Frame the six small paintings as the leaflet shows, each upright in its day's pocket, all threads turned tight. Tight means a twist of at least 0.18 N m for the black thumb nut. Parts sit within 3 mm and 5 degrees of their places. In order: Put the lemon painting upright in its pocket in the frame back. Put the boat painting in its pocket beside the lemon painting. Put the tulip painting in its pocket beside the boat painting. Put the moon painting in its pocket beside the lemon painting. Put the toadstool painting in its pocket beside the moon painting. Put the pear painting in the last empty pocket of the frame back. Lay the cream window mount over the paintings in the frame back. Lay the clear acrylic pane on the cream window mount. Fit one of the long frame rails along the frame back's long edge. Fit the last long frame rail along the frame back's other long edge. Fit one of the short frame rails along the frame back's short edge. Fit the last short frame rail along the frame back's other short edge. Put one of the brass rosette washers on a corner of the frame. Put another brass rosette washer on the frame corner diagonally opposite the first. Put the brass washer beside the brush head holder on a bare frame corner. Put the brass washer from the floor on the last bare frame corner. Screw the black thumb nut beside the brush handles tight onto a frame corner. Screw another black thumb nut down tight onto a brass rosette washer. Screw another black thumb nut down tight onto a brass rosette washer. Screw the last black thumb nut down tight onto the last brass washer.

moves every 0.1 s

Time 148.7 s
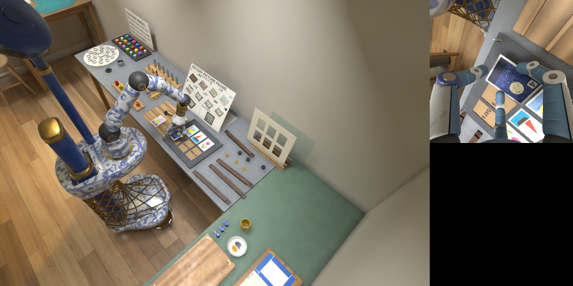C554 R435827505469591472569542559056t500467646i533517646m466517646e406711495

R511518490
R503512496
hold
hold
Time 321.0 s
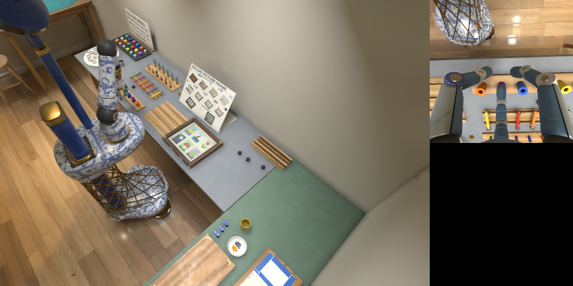C554 R339817583492599493483505598035t500474647i522513646m478513646e364695537

R555500518501505498500
R556500518501505498500
R555501518502505498500
R556502518502506498500
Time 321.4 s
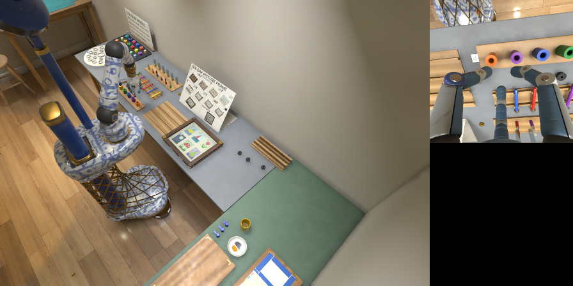C554 R359817590493600495489505599035t500474647i523513647m478513646e374697537

R555502518501506498500
R555503518501505498500
R555503518501505498500
R556504518501505498500
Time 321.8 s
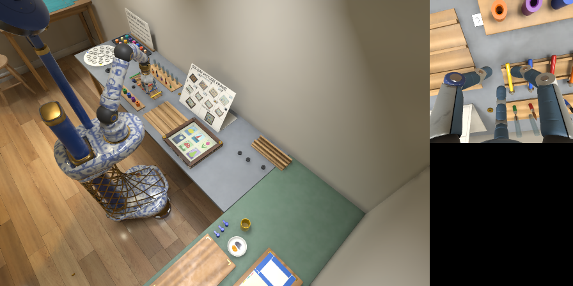C554 R385818598495600497498503600035t500474647i523513647m478513646e383703540

R555505518502505498500
R555507518502505498500
R555508518501506498500
R554510518501506498500
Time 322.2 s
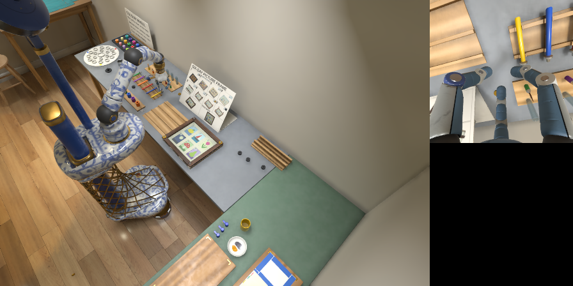C554 R406820605496600498504502600035t500474647i523513647m478513646e392712543

R553513517501505498500
R549518516502505498500
R542522514502505497500
R528523510
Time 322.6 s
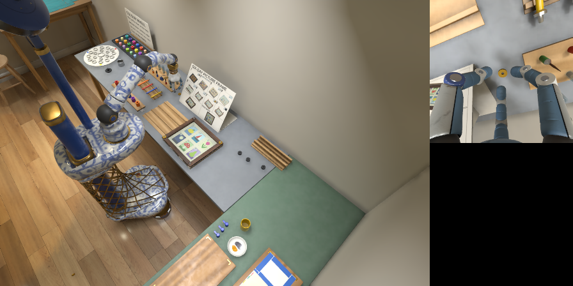C554 R427826612498600499512501599035t500474647i523513647m478513646e401727548

R515521506501502498500
R506513503
hold
hold
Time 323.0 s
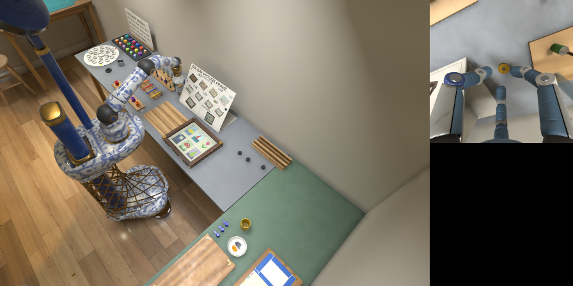C554 R433833614500600500515500599035t500474647i523513647m478513646e402733550

hold
R498507501
R497515503
R497517503500501500500
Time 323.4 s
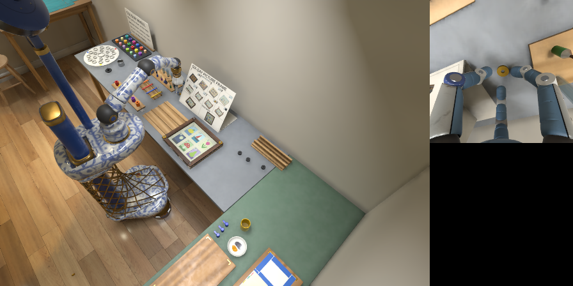C554 R433835615500600500515500599035t500474647i523513647m478513646e402734551

R499514501
R500508499
hold
hold
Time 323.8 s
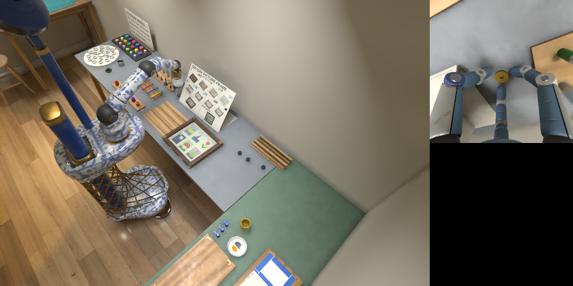C554 R433840615500600500516500599035t500474647i523513647m478513646e402737552

Rt500503500i497498500m502499500
Rt500505500i496497500m504498500
Rt500505500i495497500
Rt500505500i495497500m504498500
Rt500505500i495497500m504498500
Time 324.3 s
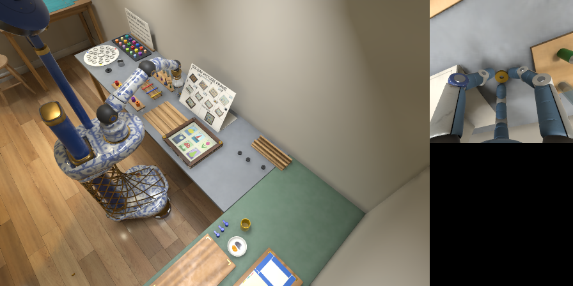C554 R432840615500600500516500599026t500479647i518510647m481511646e402737552

Rt500505500i495497500
Rt500505500i495497500m504498500
Rt500505500i495497500m504498500
Rt500500499i499500499m504498500
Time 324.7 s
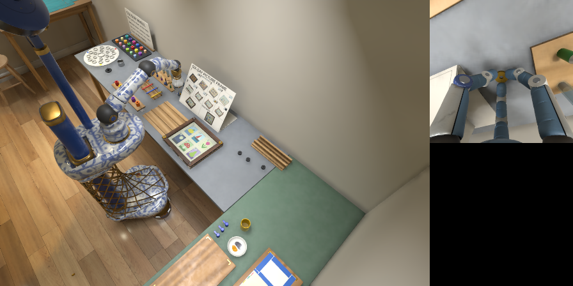C554 R432840615500600500516500599016t500485647i514508647m485509647e402737552

R500500500t500505497i492495495m507496496
hold
Rt500506498i492496496
Rm505497498
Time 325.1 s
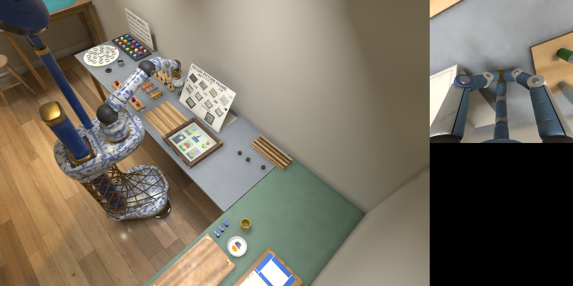C554 R432840615500600500516500599010t500487645i511506645m488507645e402736552

Rt500505498i492496496m506496497
Rt500506498i491495496m507495497
R500499500t500507497i490494495m508495495
R499490500i489494494m509494495
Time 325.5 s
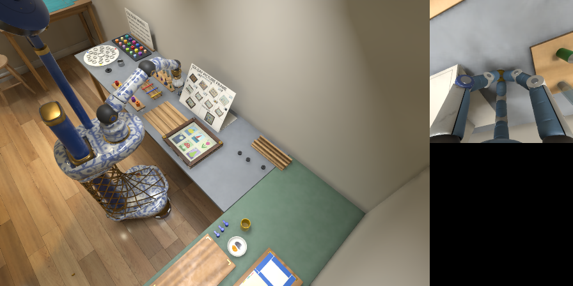C554 R432840615500600500516500599009t500488646i510506646m488507645e402736552

R497480497t500508496i488493493m511494494
R489474487t500509495i487493492m512493493
R481475475t500510495i486492492
R476477464t500511495i485492491m514492492
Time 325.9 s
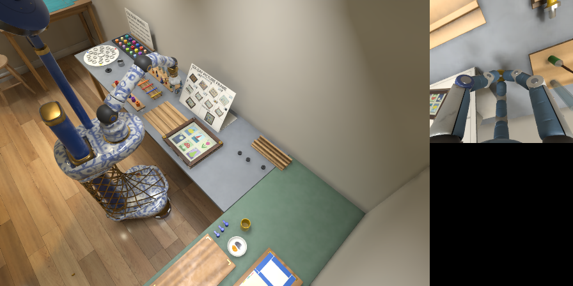C554 R428831610501600500516500599009t500488646i510506646m488507645e400725547

R475479456t500512494i484491490m515491491
R477482451t500512493i483491489m516491490
R480485448t500513492i482490488m516490489
R484488446t500514492i481489487m517490488
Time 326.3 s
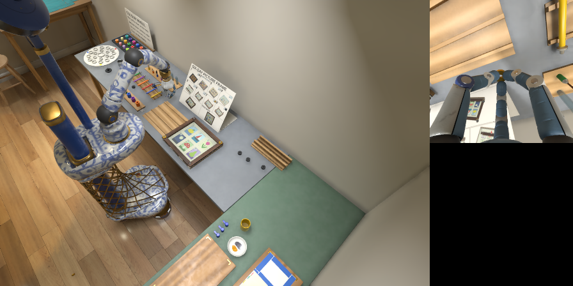C554 R418823588501600501516499599009t500488645i510506646m488507645e395706535

R489490444t500515492i480489486m518489488
R496492444t500516491i479488485m519489487
R504494444
R515496446
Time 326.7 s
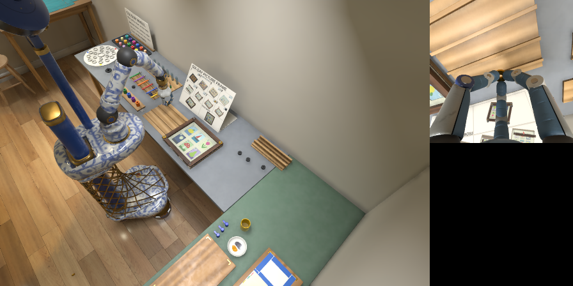C554 R417820564501600501516499599009t500488646i510506646m488507645e391695521

R526497451
R538498460t500513493i482490488m516490489
R546499469t500511495i485492491m513492492
R552500479
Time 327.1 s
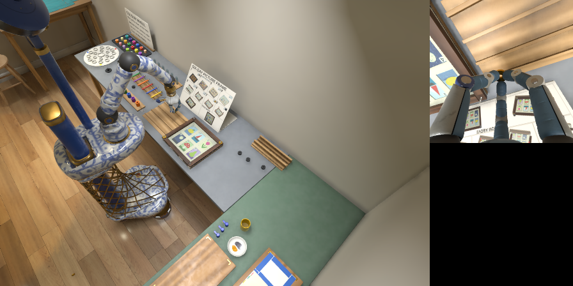C554 R434819549500600500516500599009t500488646i510506646m488507645e396695511

R555501486500500500500e528517488
R556501493t500512493i483491489m515491490
R554500496t500514492i481489487m517490489
R545499498t500516491i479488485m519489487
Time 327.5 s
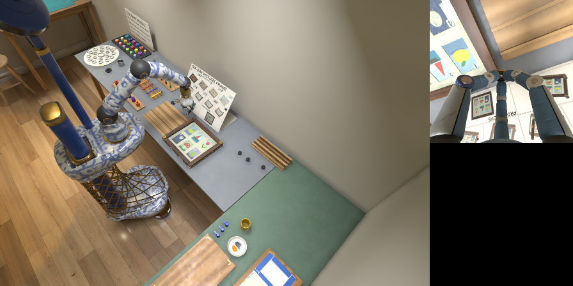C554 R456819546499600500516500599009t500488646i510506646m488507645e408703507

R534499499
R520501500
R509503500t500511494i485492490m513492492
R503502500t500510494
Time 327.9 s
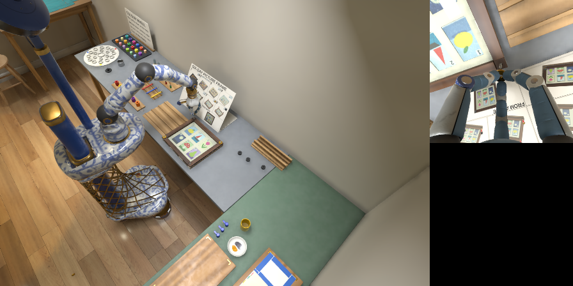C554 R464820546499600500516500599009t500488646i510506646m488507645e413708507

hold
hold
hold
R499501500
R499504500
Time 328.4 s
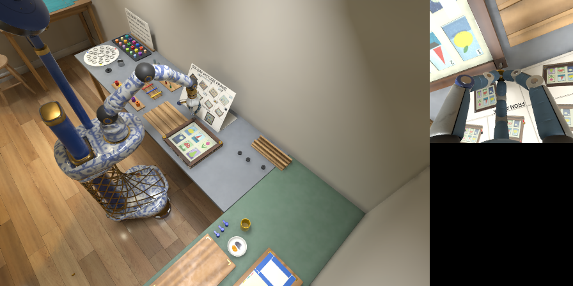C554 R464820546500600500516500599009t500488646i510505646m488507645e413708508

R499505500
R499505500
R499505500
R499506500
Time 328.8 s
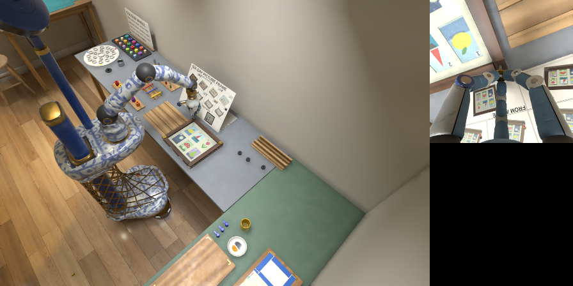C554 R464823546500600500516500599009t500488646i510505646m488507645e414709508

R500506500
R500506500
R500505500
R499505500
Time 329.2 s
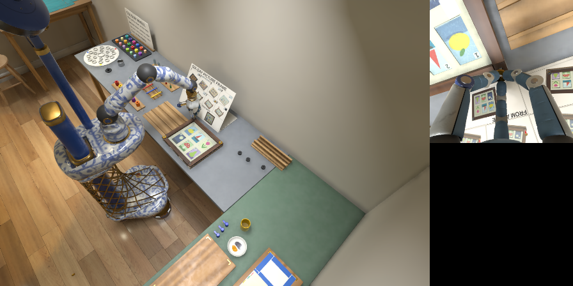C554 R464825546500600500516500599009t500488646i510505646m488507645e415710509

R499505500
R500506500
R500506500
R500505500
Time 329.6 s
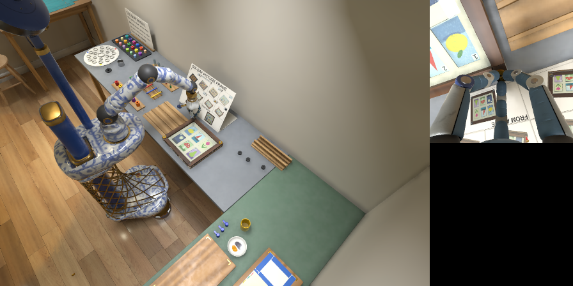C554 R463828546500600500516500599009t500488646i510505646m488507645e415711509

R500505499
R500506499
R500506500
R500505500
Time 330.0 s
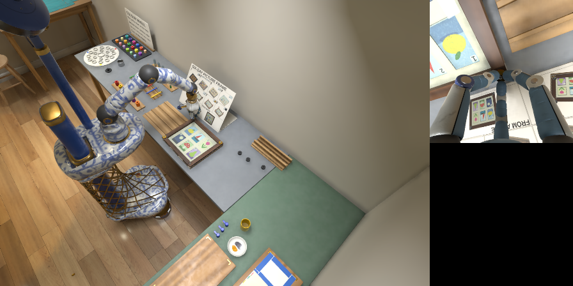C554 R463830546500600500516500599009t500488646i510505646m488507645e416712510

R500505500
R500505500
R500505500
R500500500t500512494i484491490m515491491
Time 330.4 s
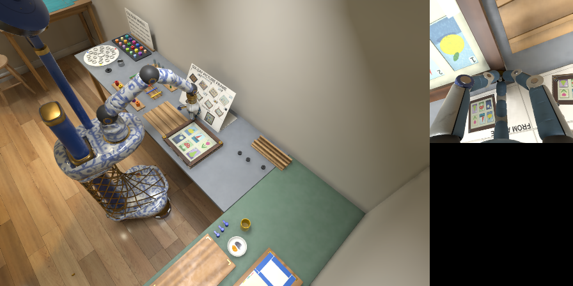C554 R463831546500600500516500599009t500488645i510506646m488507645e417713510

Ri483491489m515491490
hold
hold
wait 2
R500500500500501500500i484491490m515492491
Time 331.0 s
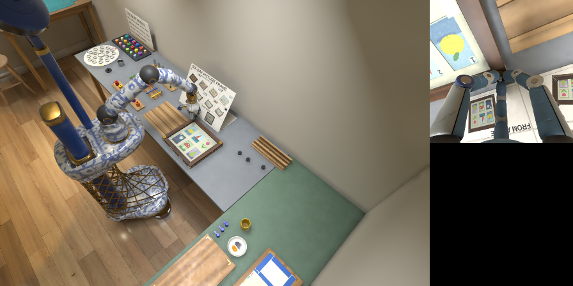C554 R463831546500600500516500599009t500488646i510506646m488507645e417713510

R500500500500502500500t500504497i492496494m508496495
R500500500500502500500t500493500i505503499m496502499
Rt500487501i512507501m490506501
Rt500486502i514508502m488507502
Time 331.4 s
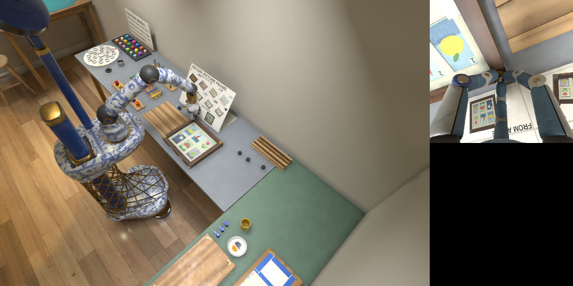C554 R463831546500600500518500598012t500485645i511506644m487507644e417713510

Rt500491501i510506502m491505502
Rm496502501
R500493500
R500482499
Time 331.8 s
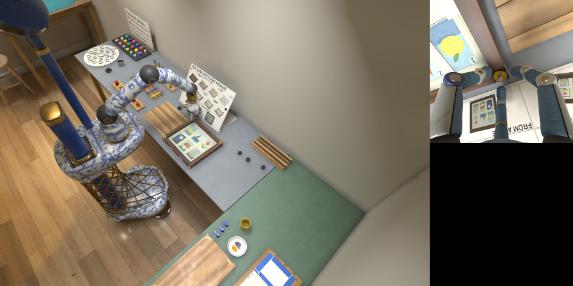C554 R463831546500600500518500598036t500474646i523513647m477513647e416713510

R497476492500503500500
R492478481500506500500
R486483468500510501500
R481488457500512501500
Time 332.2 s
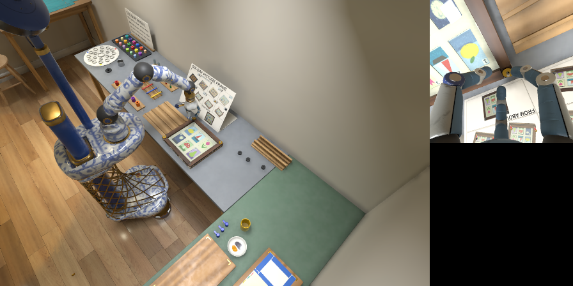C554 R460822538500600500526500597037t500474646i523513647m477513647e411705505

R478492450500513501500
R477494449499513502500
R477496449499514502500
R478498448499514502500
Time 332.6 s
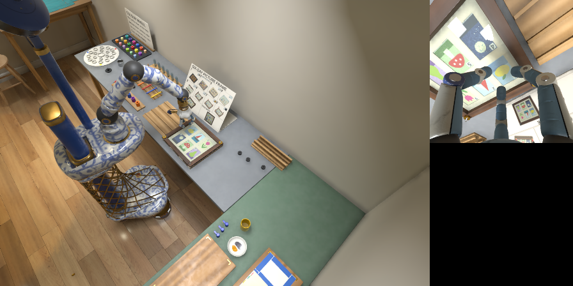C554 R452819520499600500542500591037t500474646i523513647m477513647e403696495

R477498447500514501500
R477499447500513501500
R477500448500514502500
R478500448499514502500
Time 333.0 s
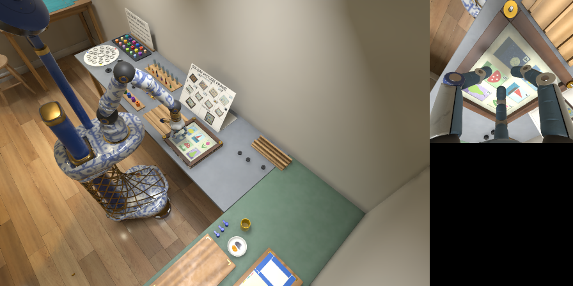C554 R441819495498600501561500579037t500474646i523513647m477513647e396691486

R478500448499514501500
R477500448500513501500
R477501448500513501500
R477501448500514501500
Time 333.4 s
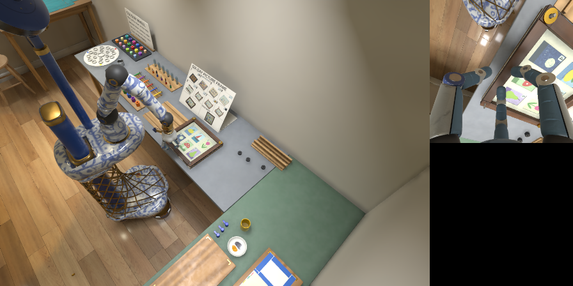C554 R432819473497600502576501566037t500474646i523513647m477513647e390689478

R477501448500514502500
R477501447499514502500
R478502447499514501500
R478502448500513501500
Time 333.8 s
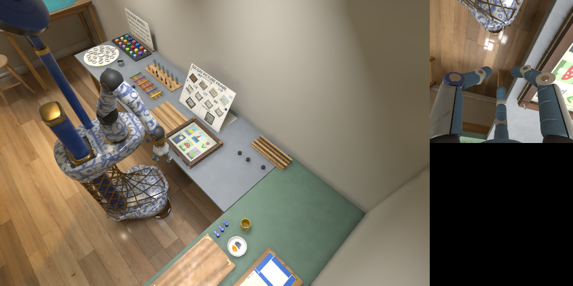C554 R422820451496600503587502549037t500474646i523513647m477513647e386689469

R477502448500513501500
R477502448500514501500
R477502448500514501500
R477502448500514501500
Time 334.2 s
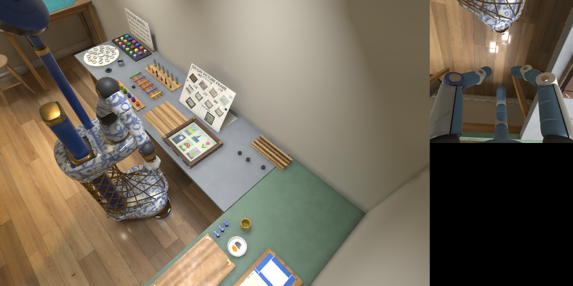C554 R412821430495600505595503530037t500474646i523513647m477513647e384691459

R477502448500513501500
R477502447499513501500
R478502450499513501500
R479502453500513500500
